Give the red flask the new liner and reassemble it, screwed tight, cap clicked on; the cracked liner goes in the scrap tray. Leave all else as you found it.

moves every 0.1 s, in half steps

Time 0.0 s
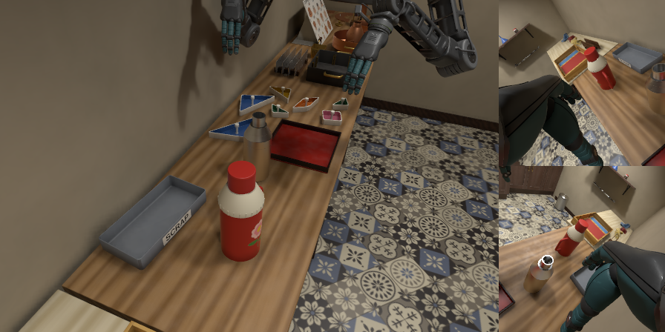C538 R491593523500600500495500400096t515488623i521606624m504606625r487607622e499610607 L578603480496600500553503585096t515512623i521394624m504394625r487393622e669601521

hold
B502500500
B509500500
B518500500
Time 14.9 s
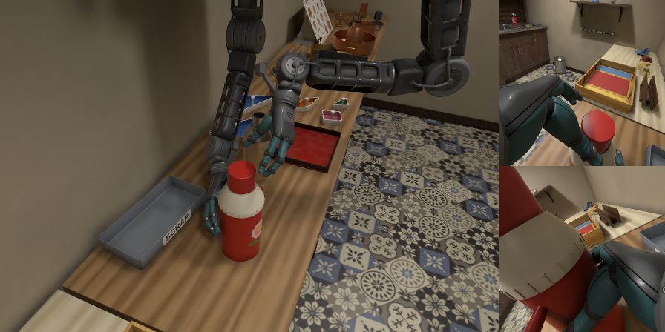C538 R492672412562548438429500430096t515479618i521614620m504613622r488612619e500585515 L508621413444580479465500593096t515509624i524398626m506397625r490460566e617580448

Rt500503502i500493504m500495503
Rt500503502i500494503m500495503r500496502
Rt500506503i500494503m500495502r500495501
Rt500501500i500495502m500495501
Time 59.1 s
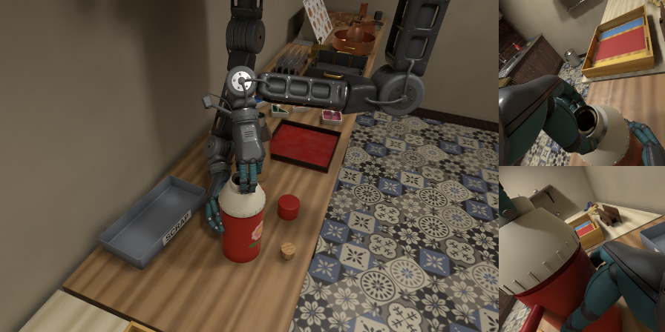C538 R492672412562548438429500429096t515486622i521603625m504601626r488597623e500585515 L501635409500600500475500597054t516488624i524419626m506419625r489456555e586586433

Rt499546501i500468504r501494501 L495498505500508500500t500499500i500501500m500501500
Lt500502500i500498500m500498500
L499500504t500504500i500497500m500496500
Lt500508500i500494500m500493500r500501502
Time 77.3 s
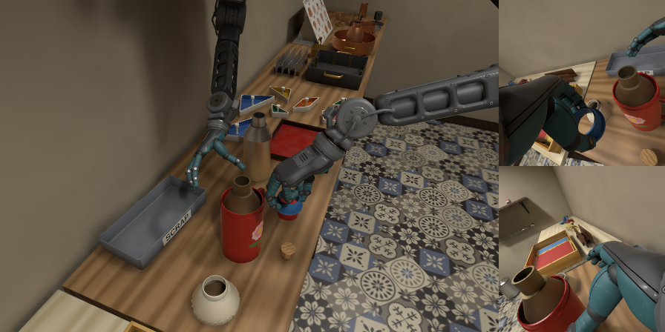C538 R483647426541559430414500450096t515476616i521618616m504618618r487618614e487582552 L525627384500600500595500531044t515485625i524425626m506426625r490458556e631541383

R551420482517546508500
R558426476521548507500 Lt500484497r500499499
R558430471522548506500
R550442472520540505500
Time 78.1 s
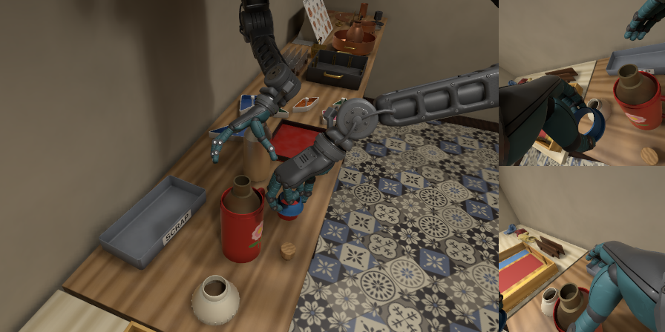C538 R499628418505574433400500492096t515476616i521618616m504618618r487618614e509585541 L525627384500600500595500531044t515484624i524425626m506426625r490457556e631541383

hold
R500500500500500500500 L500500500
Ri501499501
Rt500503502i501496503m500498501r500489504
Rt502507505i502492506m501494504r500453501
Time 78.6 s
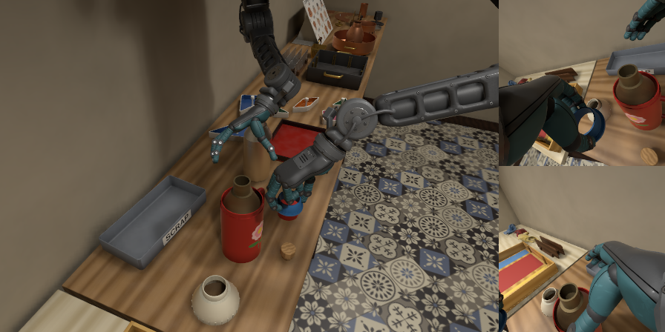C538 R499628418505574433400500492096t515476616i521616618m504618618r487616615e509585541 L525627384500600500595500531044t515484624i524425626m506426625r490457556e631541383

Rt501510506i502490506m502491506r501431478
Rt502509505i502492505m502491506r502440453
Rt499506502m501494503r500469454
Rt499503501r501492474
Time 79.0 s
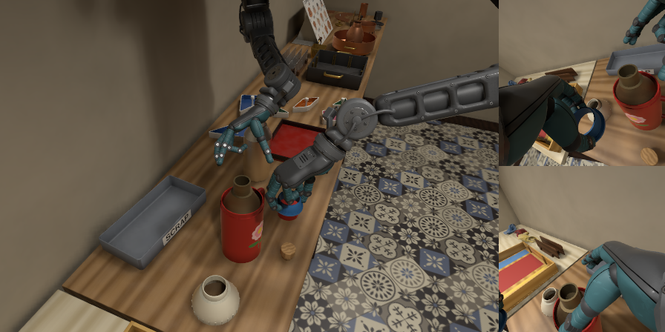C538 R499628418506574433400500492096t517487623i524607624m506608625r489541576e509585541 L525627384500600500595500531044t515484624i524425626m506426625r490457556e631541383

hold
Rr501500497
hold
hold
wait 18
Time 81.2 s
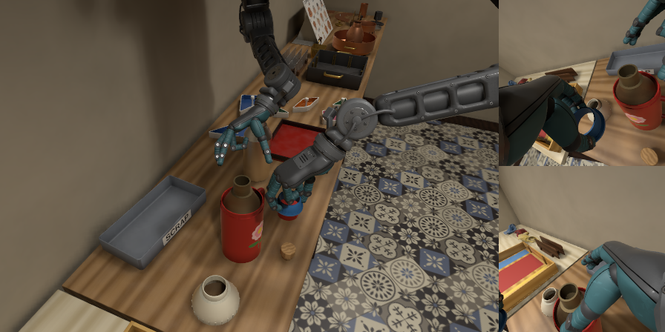C538 R499628418506574433400500492096t515488623i524606624m506607625r490540566e509585541 L525627384500600500595500531044t515484624i524425626m506426625r490457556e631541383

R492518492t500514501i500488501m500491500
R486534481t500517501i500484501m500487500
R489542470t499516501i500486500m500487500
R499542465t499507500i500489500m500488500
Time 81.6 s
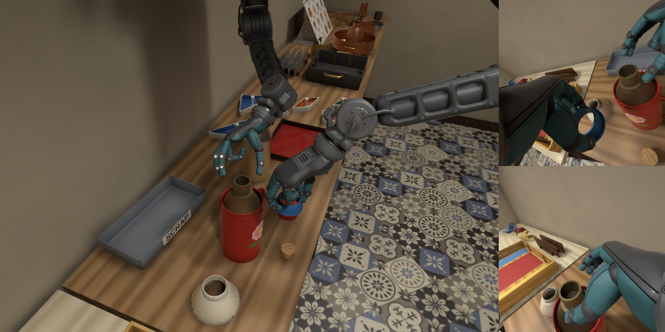C538 R497635414505574433400500492071t515505624i524590625m506593625r490540566e508585537 L525627384500600500595500531044t515484624i524425626m506426625r490457556e631541383

R503538466t500506500i500494500m500494500
R503530472i500496500m500495500
R502516485t500504500m500499500
R501506496t500512500i500494500m500494500r500500498
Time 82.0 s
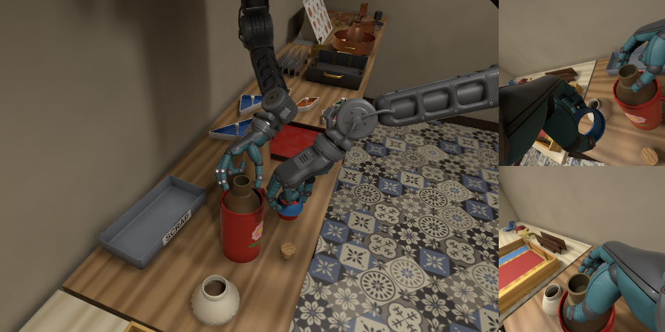C538 R497641409505574433400500493060t515510624i524584625m506587625r490540566e509585531 L525627384500600500595500531044t515484624i524425626m506426625r490457556e631541383

Rt500500501i500500501m500497500r500501500
Rt500497500i500501500r500500501
Rt500503500i500495500m500495500r500500501
Rt500503499i500496499
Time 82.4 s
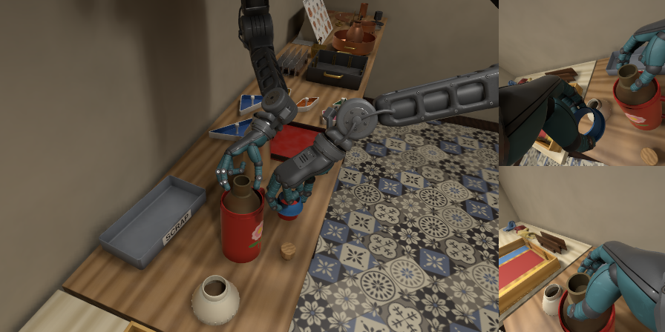C538 R497641409505574433400500492052t515514625i524580625m506582625r490540566e509585530 L525627384500600500595500531044t515484624i524425626m506426625r490457556e631541383

Rt500504500i500495500m500495500
Rt500504500i500495500m500495500
Rm500495500
Rt500504500i500495500m500495500
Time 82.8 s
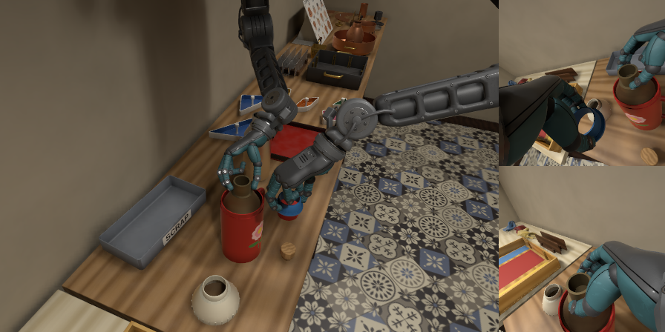C538 R497641409505574433400500492042t515518624i524574625m506576625r490540566e509585530 L525627384500600500595500531044t515484624i524425626m506426625r490457556e631541383

Rt500504500i500495500m500495500
Rt500504500i500495500m501500500
Rt500499500i500495500m500501500
Rt500505499i500498499m500497499
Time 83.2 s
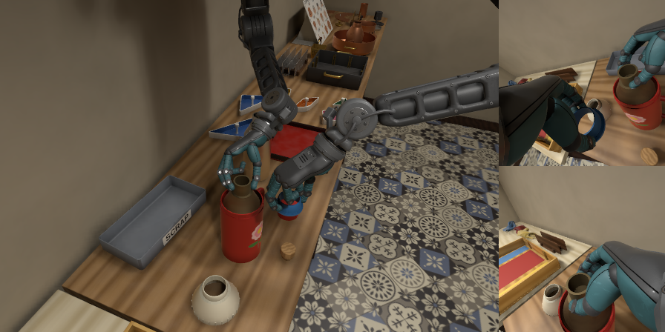C538 R497641409505574433400500492040t515518625i524571626m506575625r490540566e509585531 L525627384500600500595500531044t515484624i524425626m506426625r490457556e631541383

Rt501514497i499494498m500492498r500500497
Rt502523495i498491498m500489497
R500498500t502523494i498490498m499488496r500500497
R500484500i499489498m499487497r500500497
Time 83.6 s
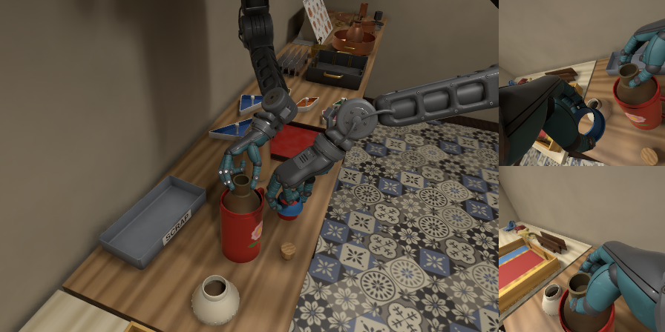C538 R497640409505574433400500492034t515522624i523571625m506573625r490540563e509585531 L525627384500600500595500531044t515484624i524425626m506426625r490457556e631541383

R498466501t502522494i499487497r500500497
R498442501i499488497r500500497
R498422501r500500497
R498408501
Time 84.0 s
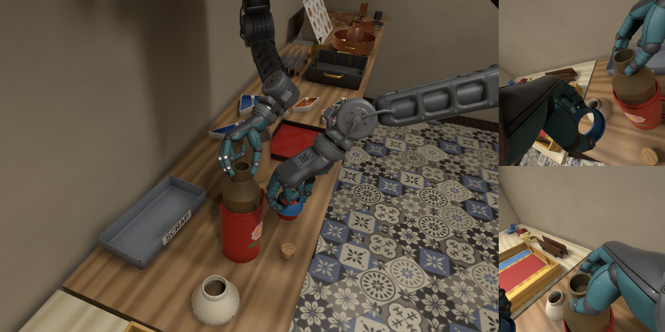C538 R497628409506574433400500492034t514522624i524570625m506573625r490540559e510585533 L525627384500600500595500531044t515484624i524425626m506426625r490457556e631541383

R496400501r500501497
R496398501
R498398501
R498400501t503522494r500501499
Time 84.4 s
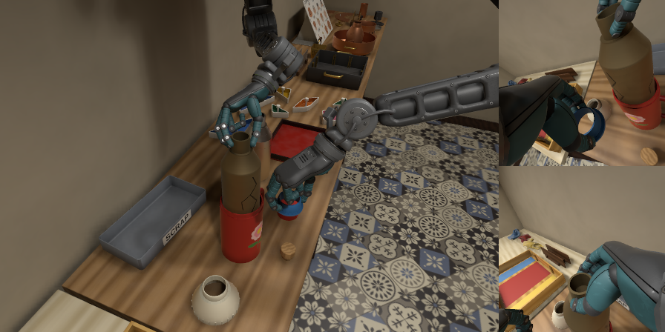C538 R497607409506574433400500492034t514522624i524570625m506573625r490541557e512585533 L525627384500600500595500531044t515484624i524425626m506426625r490457556e631541383

R497404503500502500500e505500482
R499418502e500500479
R500436500e490502480
R500464500e488502487
